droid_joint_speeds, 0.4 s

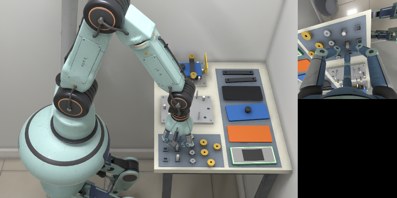R joints 13 4 134 5 31 -152, 298 -71 59, 0 0 -100, -71 70 0, 20, tips 0 -18 146, 16 9 147, -15 9 147. Torso joints 192. Base. Camera 194 -843 1209, 0 64 -77, 100 -1 -1

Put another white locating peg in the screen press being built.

[0.00, 0.02, 0.00, 0.00, -0.03, 0.00, 0.86, 0.000, 0.000, 0.000, 0.000, 0.000, 0.000, 0.000, 0.000, 0.000, 0.000, 0.000, 0.000, 0.000]
